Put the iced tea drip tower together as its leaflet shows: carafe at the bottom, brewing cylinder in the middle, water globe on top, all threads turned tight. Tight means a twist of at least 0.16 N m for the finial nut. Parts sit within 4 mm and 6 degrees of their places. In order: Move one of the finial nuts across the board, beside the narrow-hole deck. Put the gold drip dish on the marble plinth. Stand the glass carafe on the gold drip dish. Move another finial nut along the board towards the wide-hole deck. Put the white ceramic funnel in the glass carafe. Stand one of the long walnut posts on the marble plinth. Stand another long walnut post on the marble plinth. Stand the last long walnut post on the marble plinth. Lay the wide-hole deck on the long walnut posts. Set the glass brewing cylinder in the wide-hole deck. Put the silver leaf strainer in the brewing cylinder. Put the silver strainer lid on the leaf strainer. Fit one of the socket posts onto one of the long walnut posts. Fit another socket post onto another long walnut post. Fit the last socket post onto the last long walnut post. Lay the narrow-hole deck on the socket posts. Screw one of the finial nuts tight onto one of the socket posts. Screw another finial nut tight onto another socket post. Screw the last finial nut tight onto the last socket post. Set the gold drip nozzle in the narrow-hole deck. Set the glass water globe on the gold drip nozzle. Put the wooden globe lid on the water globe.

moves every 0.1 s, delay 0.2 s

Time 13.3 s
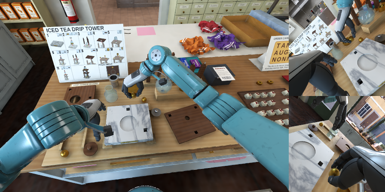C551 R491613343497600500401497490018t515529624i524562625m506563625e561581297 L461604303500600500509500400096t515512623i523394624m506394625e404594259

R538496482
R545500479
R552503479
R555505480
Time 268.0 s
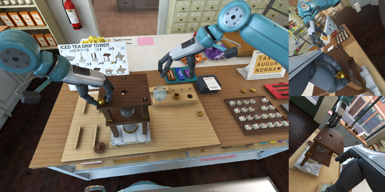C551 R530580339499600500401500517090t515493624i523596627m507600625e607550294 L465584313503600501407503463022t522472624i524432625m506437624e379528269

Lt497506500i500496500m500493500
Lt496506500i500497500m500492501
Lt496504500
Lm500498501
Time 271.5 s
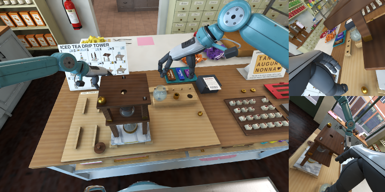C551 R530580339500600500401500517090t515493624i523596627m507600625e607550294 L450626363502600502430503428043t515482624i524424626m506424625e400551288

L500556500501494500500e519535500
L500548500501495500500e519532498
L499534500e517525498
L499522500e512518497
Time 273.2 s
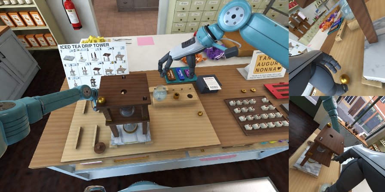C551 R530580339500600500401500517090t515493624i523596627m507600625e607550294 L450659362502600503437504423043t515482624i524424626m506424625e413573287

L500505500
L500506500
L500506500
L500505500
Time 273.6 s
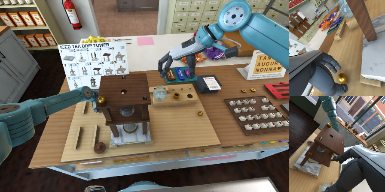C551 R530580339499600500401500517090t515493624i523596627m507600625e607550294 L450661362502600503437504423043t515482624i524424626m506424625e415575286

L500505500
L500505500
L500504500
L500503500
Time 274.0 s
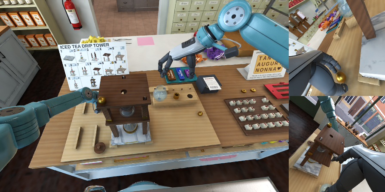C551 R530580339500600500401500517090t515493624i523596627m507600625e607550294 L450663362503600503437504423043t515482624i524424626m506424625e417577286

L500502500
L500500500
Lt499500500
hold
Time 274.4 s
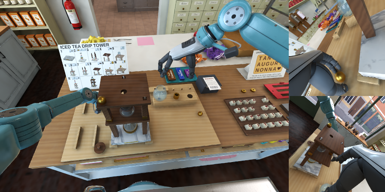C551 R530580339499600500401500517090t515493624i523596627m507600625e607550294 L450664362502600503437503423043t516482624i524424626m506424625e418578286

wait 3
Lt500499500i500502500m500502500
Lt500493500i500508500m500507500
Lt500488500i500513500m500512500
Lt500489500i499513500m500512500
Lt500490500i499506500m500505500
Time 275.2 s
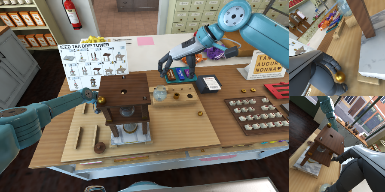C551 R530580339499600500401500517090t515493624i523596627m507600625e607550294 L450664362502600503437504423026t515474624i524434626m506433626e418578286

Lt500501500m500502500
L500500500t501497499i500504499m500501499
Lt501492497i499506498m500504498
Lt501487496i499507497m500505497
hold
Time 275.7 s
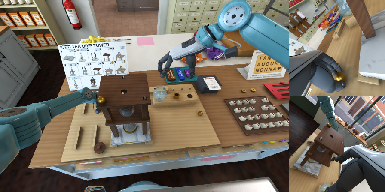C551 R530580339499600500401500517090t515493624i523596627m507600625e607550294 L450664362502600503437504423021t515473624i524437626m506437625e418578286

Lt501488497i499508498m500505499
hold
hold
Lm500505498
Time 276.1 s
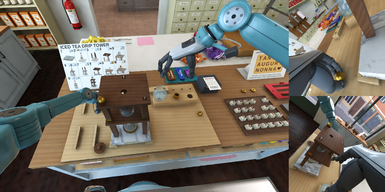C551 R530580339499600500401500517090t515493624i523596627m507600625e607550294 L450664362502600503437504423019t515471624i524437626m506438625e418578286

hold
L500499500
L500493500
L500485501
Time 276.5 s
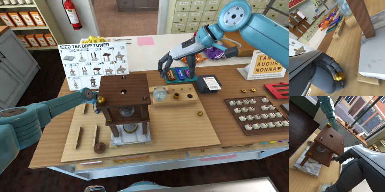C551 R530580339499600500401500517090t515493624i523596627m507600625e607550294 L450664362502600503437504423019t515471624i524437626m506438625e418578286

L499472501
L500460500
L500449499e472453507
L500442499
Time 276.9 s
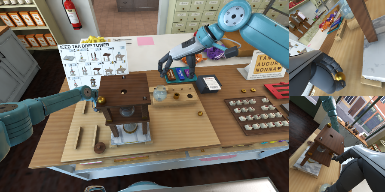C551 R530580339499600500401500517090t515493624i523596627m507600625e607550294 L450655362502600503437504423019t515471624i524438626m506438625e409568287

L500438499
L500437499
L500439499e487459498
L501442500e490463496
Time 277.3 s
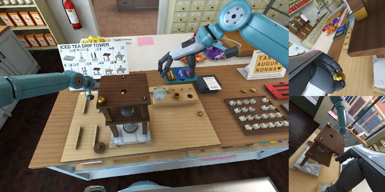C551 R530579339499600500401499517090t515493624i523596627m507600625e607550294 L450630362502600503437504423019t515471624i524438626m506438625e399548288

L503444499
L506446497
L509449495
L512453493e499473496
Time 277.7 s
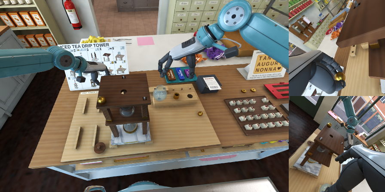C551 R530580339499600500401499517090t515493624i523596627m507600625e607550294 L451606362502600503437504423019t515471624i524438626m506438625e395534286

L515459491e501473495
L517463489
L521468487t502488497
L526471485
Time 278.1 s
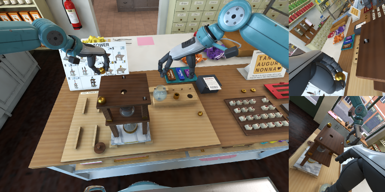C551 R530580339499600500401500517090t515493624i523596627m507600625e607550294 L456587358502600503437504423019t515471624i524438626m506438625e395523284

L531475482
L534478480
L532485481e514481502
L527493483
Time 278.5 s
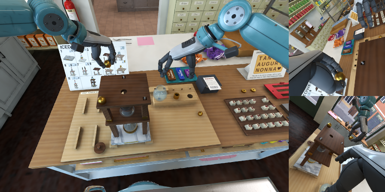C551 R530579339499600500401500517090t515493624i523596627m507600625e607550294 L468575351502600503437504423019t515471624i524437626m506438625e399515284

L521504487
L515513491
L508518495
L503517498
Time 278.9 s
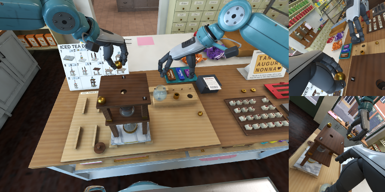C551 R530579339500600500401500517090t515493624i523596627m507600625e607550294 L479574345502600503437504423019t515471624i524437626m506438625e403511285

L501511499
L500504500
hold
hold
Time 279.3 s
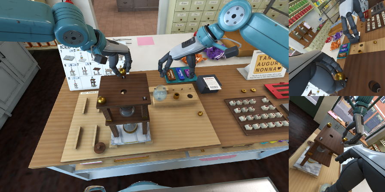C551 R530579339499600500401500517090t515493624i523596627m507600625e607550294 L480579344502600503437504423019t515471624i524437626m506438625e404513286

hold
L500501500
L500502500
L501503499
L501503499
L500503500
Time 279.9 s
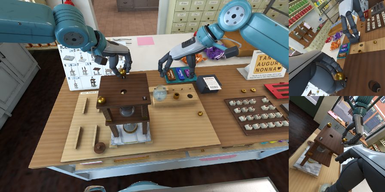C551 R530579339499600500401500517090t515493624i523596627m507600625e607550294 L480580344502600503437504423019t515471624i524437626m506438625e404513287

L500503500
L500503500
L500503500
L500503500
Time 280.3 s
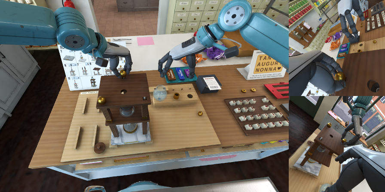C551 R530579339499600500401500517090t515493624i523596627m507600625e607550294 L480581344502600503437504423019t515471624i524437626m506438625e404514287

L500503500
L500503500
L500502500
L500502500
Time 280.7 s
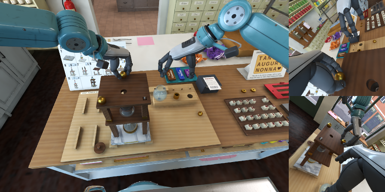C551 R530579339499600500401500517090t515493624i523596627m507600625e607550294 L480583344502600503437504423019t515471624i524437626m506438625e404515287

hold
L499502500
hold
L500500500
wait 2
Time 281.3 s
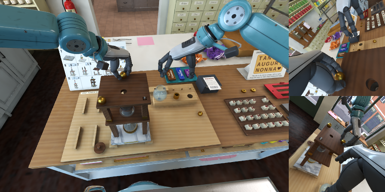C551 R530579339499600500401500517090t515493624i523596627m507600625e607550294 L480583344503600503437504423019t515471624i524438626m506438625e404515287

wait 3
L500500500500506500500
L500500500500514500500
L500500500500523500500
L500500500500529500500
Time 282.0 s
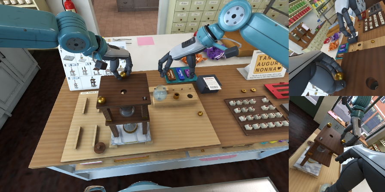C551 R530579339499600500401500517090t515493624i523596627m507600625e607550294 L480583344503600502427504432019t516471624i524437626m506438625e403517287

L500501501500536500500e498543508
L500501501500542501500t502488497i498509497m500503499e508549512
L499501500500546500500
L500501500501548500500
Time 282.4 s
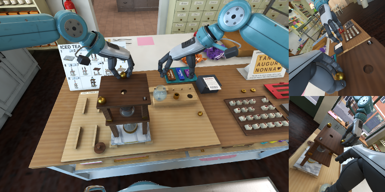C551 R530580339500600500401500517090t515493624i523596627m507600625e607550294 L480584344503600500404503472019t516471624i524437626m506438625e403533291

L500501501501548500500
L500501500501548501500
L501501500500541501500e556495514
L501501500500533501500
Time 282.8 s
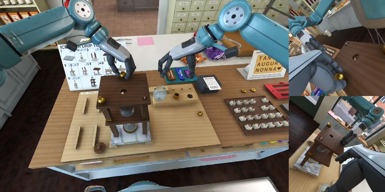C551 R530579339500600500401500517090t515493624i523596627m507600625e607550294 L480583344504600499409504541019t516471624i524437626m506438625e421540298

L500501501501528502500
L499501501501524502500t500491498i499506498m500502499
L499500501502513502500t500497500i500502500m500501500
L499499501502501503500t500501500i500499500m500499500
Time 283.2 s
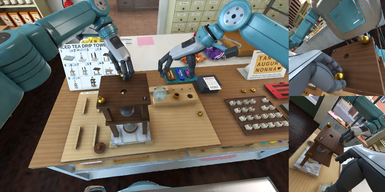C551 R530579339500600500401500517090t515493624i523596627m507600625e607550294 L480583344504600496435505575019t516472624i524437626m506438625e444538301

L497500502502485502500t500501500i500499500m500498500
L498500501501473501500t500502500i500498500m500498500e445499497
L498500500500467500500t500502500i500498500m500498500
L499500499500459500500t500504500i500494500m500494500
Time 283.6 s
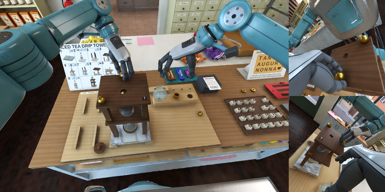C551 R530579339499600500401499517090t515493624i523596627m507600625e607550294 L480584344502600499419502559024t516474624i524435626m506436625e432538300

L500500500500450500500t499503500m500493500e439495482
L499499499500446500500t499501500m500496500
L499499499501446500500t499500500e458477479
L501499499501452499500e473468482
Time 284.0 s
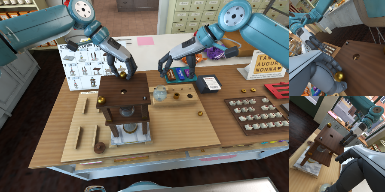C551 R530579339499600500401500517090t515493624i523596627m507600625e607550294 L480583344501600500400501501032t516477624i524430626m506429625e409535294

L501499499501459498500
L500499500501463499500
L500499500500465499500
L501500499500466499500e508481499
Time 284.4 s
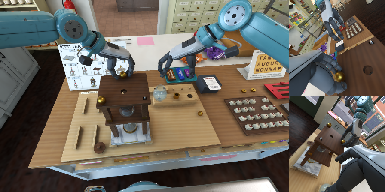C551 R530579339499600500401500517090t515493624i523596627m507600625e607550294 L480583344501600502423502436032t515477624i524429626m506430625e402521288

L501500499500466500500e507500504
L501500500500462500500e509509508
L501500501500455500500
L501499501501449500500t500495500i500506499m500504500
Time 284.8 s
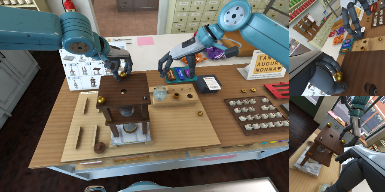C551 R530579339500600500401500517090t515493624i523596627m507600625e607550294 L480583343500600502467501406032t515477624i524429626m506430625e405519289

L502499500501446500500i500507499m500505500e545493516
L501500500500453500500t500495500m500505500
L500500500500473501500t500499500i499500500m500501500
L499500500500499501500t500496499i499501500m500502499
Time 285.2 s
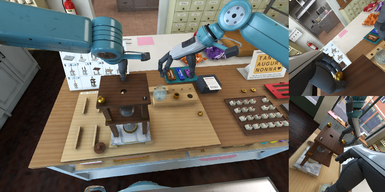C551 R530579339499600500401500517090t515493624i523596627m507600625e607550294 L480583343500600502531502405023t515472624i524435625m506434625e420517295

L499501499500527500500t501491497i499504499m500504498
L499501499500547500500t501488497i499506499m500505498e458502486
L498500500500555500500t500490497
L498500500500553500500i499506498m500506498
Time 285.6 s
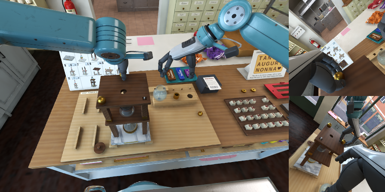C551 R530579339499600500401499517090t515493624i523596627m507600625e607550294 L480583343500600502502502400019t516469624i523436625m506435625e414518293

L499500500499546500500t499490497e476502488
L499500501499541500500
L500499501500538499500
L500499501500537499500
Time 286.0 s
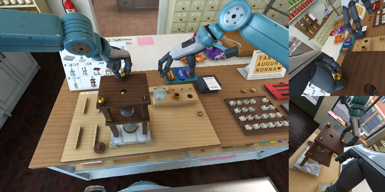C551 R530580339499600500401499517090t515493624i523596627m507600625e607550294 L480584343500600501432501427019t516469624i523437625m506435625e403520288

L499499502500537499500e498533505
L499500502500539499500
L500499501500543499500
L501499501500547500500
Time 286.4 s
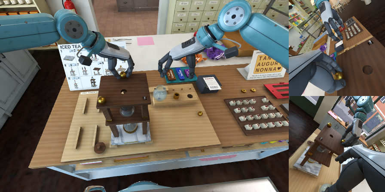C551 R530579339500600500401500517090t515493624i523596627m507600625e607550294 L480583344502600500406502467019t516469624i523437625m506435625e402532290

L501500501500551500500
L501499501500553500500
L501499501500545500500e558498516
L501499500501536501500
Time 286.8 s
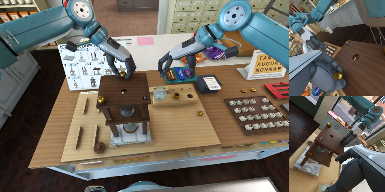C551 R530579339500600500401500517090t515493624i523596627m507600625e607550294 L480583344503600499411503546019t516469624i523437625m506435625e420539298

L501499501501531501500
L501499500500526501500
L501499499500514501500
hold
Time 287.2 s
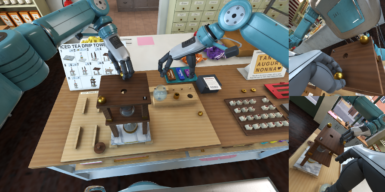C551 R530579339500600500401500517090t515493624i523596627m507600625e607550294 L480583344503600498435504576019t516469624i523437625m506435625e442538301

hold
Lt498490497i500505499
hold
hold
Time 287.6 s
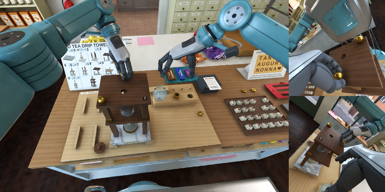C551 R530579339500600500401500517090t515493624i523596627m507600625e607550294 L480583344502600498437503578019t516469624i523437625m506435625e444537301

hold
L501498500
hold
hold
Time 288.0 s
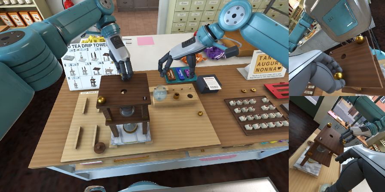C551 R530579339500600500401500517090t515493624i523596627m507600625e607550294 L480583344502600498437503578019t515469624i524437625m507435625e445537301

hold
Lt500494499i499503499m500504499
L500499500500497500500t500499500i500501500m500501500
L500499500500487501500t500501500i500499500m500499500
L499499500500476500500t500501500i500498500m500498500
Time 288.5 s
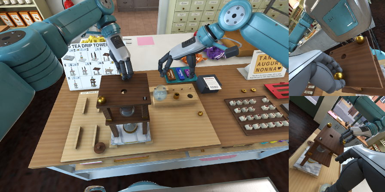C551 R530579339499600500401500517090t515493624i523596627m507600625e607550294 L480583344502600498436502577020t515470624i524437625m507435625e443537301

L499499500500471499500t500501500i500498500m500498500e447501494
L499500499500465500500t500502500i500497500m500497500
L500500499500455500500t500503500i500497500
L499501499500448499500e442494479
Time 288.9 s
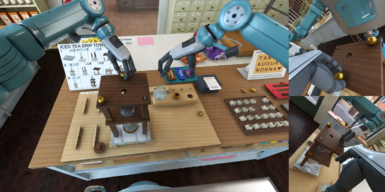C551 R530579339499600500401499517090t515493624i523596627m507600625e607550294 L480583344501600500411501545025t515473624i524434625m507432625e423538299

L498501499500446499500
L499500499500449499500i500499500e467472481
L501500499500456499500t500501500i500499500m500499500
L501500499501462499500i500499500
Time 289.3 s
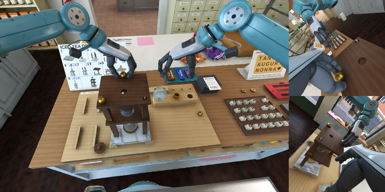C551 R530580339499600500401500517090t515493624i523596627m507600625e608550294 L480584344501600501404501470029t515475624i524431625m507431625e403532291

L500501499501463499500t501501500
L500500499500463499500t501501500i500499500e504482498
L501500500499464499500e506502504
L501500501500461500500e510512509
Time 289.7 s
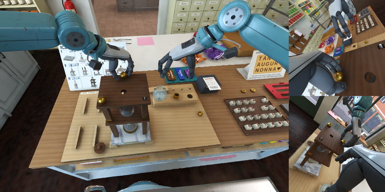C551 R530580339499600500401500517090t515493624i523596627m507600625e607550294 L480584343501600502434502425031t515476624i524430625m507430625e402521288

L501499501500453500500
L501499501501447500500t500496500i500504500m500505500
L501500500501445500500i500505500e545492517
L501500500500452501500t500496500i500505500m500505500
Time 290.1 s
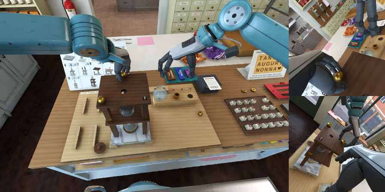C551 R530579339500600500401500517090t515493624i523596627m507600625e607550294 L480583343500600502505502400027t515474624i524432625m507432625e410523293

L501499500500473501500t500497500i500504500m500501500
L500501500500499501500t500499500i499500500m500501499
L499501500500527500500t500495498i499502499m500504498
L498501499499547500500t501491498i499504499m499506498
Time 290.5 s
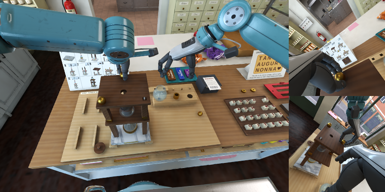C551 R530580339499600500401500517090t515493624i523596627m507600625e607550294 L480583344499600503534503406023t515472624i524435625m507434625e421521296

L498500499499555500500t500490497e456505482
L499500500500553500500i499505499
Re500500500 L500500500500547500500t499490497i499506498m500506498e476503488
L499500500499543499500
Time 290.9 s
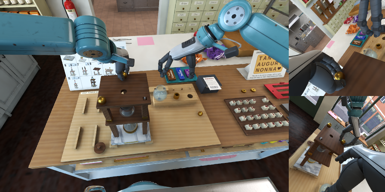C551 R530579339499600500401500517090t515493624i523596627m507600625e607550294 L480583343500600502455502411019t516470623i523436625m506435625e405523290

L499499501500540499500
L499499501500538499500e497515501
L499499501500538500500
L500499501500541500500e512522510
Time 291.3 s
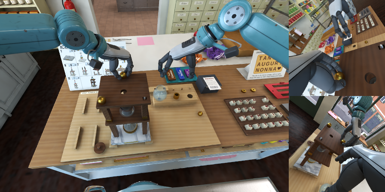C551 R530579339499600500401500517090t515493624i523596627m507600625e607550294 L480583343501600501417502444019t516470623i523436625m506436625e401528289

L500499501500545500500
L501499501500549500500
L501499501500553500500e550510521
L501499501500551500500t498490498
